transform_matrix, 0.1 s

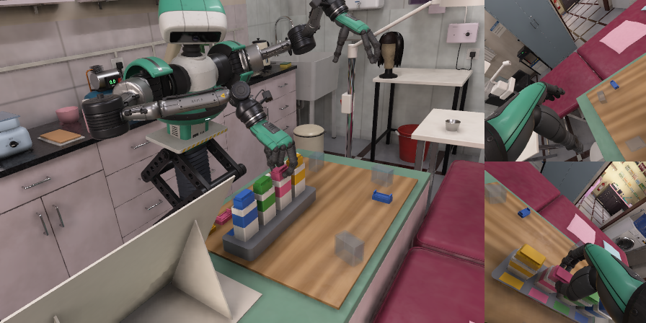R 547 -216 146, 0 -1 -100, 100 1 0, 23, tips 16 27 125, 24 64 125, 7 64 126, -10 43 56, -22 42 51. L 584 168 365, 1 -1 -100, -100 0 -1, 96, tips 15 12 123, 21 -106 124, 4 -106 125, -13 -107 122, -28 -104 102. Base. Camera 997 -918 546, -58 71 -40, 79 60 -9
right matrix: -0.007 1.000 0.003 0.547 1.000 0.007 -0.012 -0.216 -0.012 0.003 -1.000 0.146; gripper: 0.023; thumb: 0.016 0.027 0.125; index: 0.024 0.064 0.125; middle: 0.007 0.064 0.126; ring: -0.010 0.043 0.056; little: -0.022 0.042 0.051
left matrix: 0.000 -1.000 0.005 0.584 -1.000 0.000 -0.007 0.168 0.007 -0.005 -1.000 0.365; gripper: 0.096; thumb: 0.015 0.012 0.123; index: 0.021 -0.106 0.124; middle: 0.004 -0.106 0.125; ring: -0.013 -0.107 0.122; little: -0.028 -0.104 0.102
base: 0.000 0.000 0.000

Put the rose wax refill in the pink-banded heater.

right matrix: -0.007 1.000 0.002 0.547 1.000 0.007 -0.012 -0.216 -0.012 0.002 -1.000 0.145; gripper: 0.027; thumb: 0.016 0.025 0.125; index: 0.024 0.066 0.125; middle: 0.007 0.066 0.126; little: -0.021 0.042 0.051
